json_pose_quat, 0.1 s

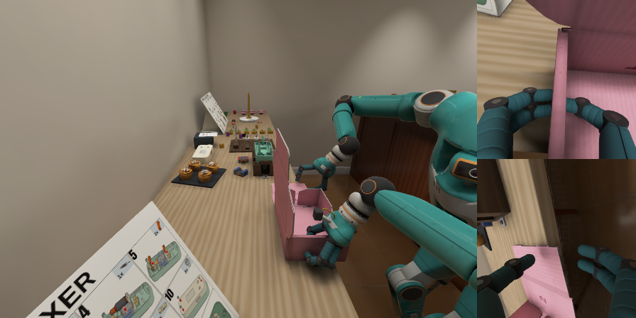R 482 -259 4, 60 -11 -79, -77 15 -61, 60, tips 0 -39 137, 12 38 138, -12 38 139. L 571 118 17, 59 1 -81, 2 -100 0, 5, tips 0 11 128, 12 -11 130, -12 -11 129. Base. Camera 724 537 479, 4 -91 -40, -100 -3 -3
{"right": {"position": [0.482, -0.259, 0.004], "rotation": [0.208, -0.603, 0.729, -0.249], "gripper": 0.060, "thumb": [0.000, -0.039, 0.137], "index": [0.012, 0.038, 0.138], "middle": [-0.012, 0.038, 0.139]}, "left": {"position": [0.571, 0.118, 0.017], "rotation": [0.002, -0.951, -0.011, -0.310], "gripper": 0.005, "thumb": [0.000, 0.011, 0.128], "index": [0.012, -0.011, 0.130], "middle": [-0.012, -0.011, 0.129]}, "base": [0.000, 0.000, 0.000]}

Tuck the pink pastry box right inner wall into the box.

{"right": {"position": [0.482, -0.259, 0.003], "rotation": [0.208, -0.603, 0.728, -0.252], "middle": [-0.012, 0.039, 0.139]}, "left": {"position": [0.571, 0.119, 0.008], "rotation": [0.006, -0.946, -0.012, -0.324], "gripper": 0.000, "thumb": [0.000, 0.008, 0.126], "index": [0.012, -0.007, 0.128], "middle": [-0.012, -0.007, 0.128]}}
